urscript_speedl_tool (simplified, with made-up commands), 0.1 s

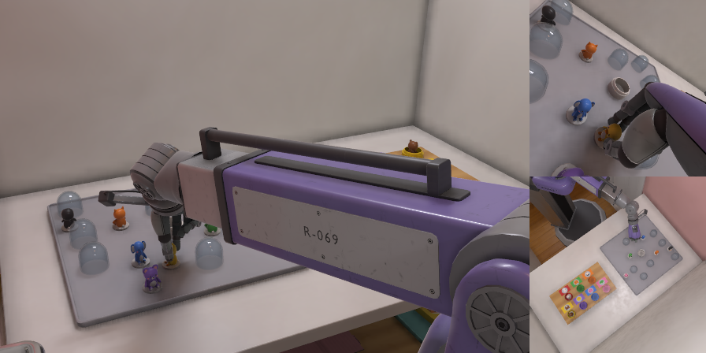R -165 563 878, 0 100 0, 1 0 100, 15, tips 15 30 122, 23 61 123, 7 59 123, -9 31 77, -18 32 70. Base. Camera 605, 0 43 90, 100 0 0

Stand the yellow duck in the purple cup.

speedl(in_tool([-0.001, -0.001, -0.045, 0.00, 0.00, 0.00]), a=5)
rq_move(255)
set_thumb([0.000, 0.000, 0.000])
set_index([0.000, 0.000, 0.000])
set_middle([0.000, 0.000, 0.000])
set_ring([0.000, 0.000, -0.010])
set_little([0.000, 0.000, 0.000])
set_base([0.000, 0.000, 0.00])
